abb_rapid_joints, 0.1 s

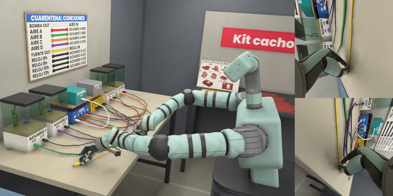R joints 99 28 -93 73 89 -122 107, 626 -139 831, -12 -67 -73, 99 -17 0, 0, tips 13 32 103, 14 48 104, 6 38 53. L joints 88 43 -80 59 51 -53 31, 774 253 831, 35 58 -73, -86 51 0, 0, tips 13 -31 104, 13 -48 105, 5 -37 56. Torso joints 163. Base. Camera 174 1194 1501, 30 -91 -30, -94 -33 7
T_ROB_R: MoveAbsJ [99.0,27.9,-93.0,73.1,89.3,-121.6,106.9], vmax, fine, tool0;
T_ROB_R: g_MoveTo 0.0;
T_ROB_R: Set_thumb [13.2,32.3,103.2];
T_ROB_R: Set_index [13.7,47.9,104.1];
T_ROB_R: Set_middle [5.8,37.8,52.8];
T_ROB_L: MoveAbsJ [87.6,43.2,-80.0,58.9,51.1,-53.4,31.0], vmax, fine, tool0;
T_ROB_L: g_MoveTo 0.0;
T_ROB_L: Set_thumb [12.6,-31.0,103.7];
T_ROB_L: Set_index [13.4,-48.1,104.8];
T_ROB_L: Set_middle [5.3,-37.0,56.4];
Set_torso [162.8];
Set_base [0.0,0.0,0.0];

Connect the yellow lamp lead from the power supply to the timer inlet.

T_ROB_R: MoveAbsJ [99.0,27.9,-93.0,73.0,89.2,-121.5,106.9], vmax, fine, tool0;
T_ROB_R: Set_thumb [13.5,36.2,101.2];
T_ROB_R: Set_index [14.7,42.5,102.4];
T_ROB_R: Set_middle [5.8,37.8,52.7];
T_ROB_L: MoveAbsJ [87.6,43.1,-80.0,58.7,51.1,-53.3,30.9], vmax, fine, tool0;
T_ROB_L: Set_thumb [12.7,-33.5,103.0];
T_ROB_L: Set_index [13.5,-46.7,104.0];
T_ROB_L: Set_middle [5.1,-36.9,56.0];
